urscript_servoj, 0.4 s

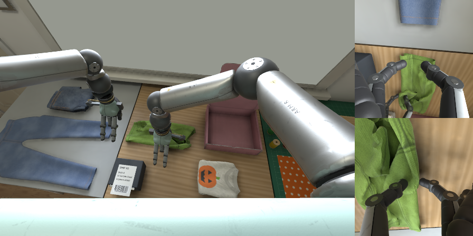R joints 80 -3 -117 83 -63 -8 6, 433 62 32, 0 0 -100, -99 17 0, 20, tips 0 -20 145, 23 101 130, 0 17 146, -23 97 134. L joints 87 43 -110 92 -73 0 -50, 514 278 112, -8 2 -100, 99 -15 -8, 25, tips 0 22 145, 23 -103 129, 0 -21 146, -23 -101 130. Torso joints 796. Base. Head 0 57. Camera 126 2 749, 54 0 -84, 0 -100 0
servoj([1.3883, -0.0534, -2.0354, 1.4422, -1.0953, -0.1328, 0.1088]) # right
rq_move(215) # right
set_thumb([0.000, -0.020, 0.145]) # right
set_index([0.023, 0.101, 0.130]) # right
set_middle([0.000, 0.017, 0.146]) # right
set_ring([-0.023, 0.097, 0.134]) # right
servoj([1.5228, 0.7492, -1.9113, 1.6071, -1.2654, -0.0023, -0.8642]) # left
rq_move(204) # left
set_thumb([0.000, 0.022, 0.145]) # left
set_index([0.023, -0.103, 0.129]) # left
set_middle([0.000, -0.021, 0.146]) # left
set_ring([-0.023, -0.101, 0.130]) # left
set_torso([0.796])
set_base([0.000, 0.000, 0.0000])
set_head([-0.0015, 0.9987])

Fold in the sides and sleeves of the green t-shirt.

servoj([1.3895, -0.0530, -2.0352, 1.4350, -1.0940, -0.1282, 0.1019]) # right
rq_move(255) # right
set_thumb([0.000, -0.002, 0.138]) # right
set_index([0.023, 0.096, 0.134]) # right
set_middle([0.000, -0.008, 0.134]) # right
set_ring([-0.023, 0.095, 0.135]) # right
rq_move(203) # left
set_middle([0.000, -0.020, 0.146]) # left
set_ring([-0.023, -0.103, 0.129]) # left
set_base([0.000, 0.000, -0.0003])
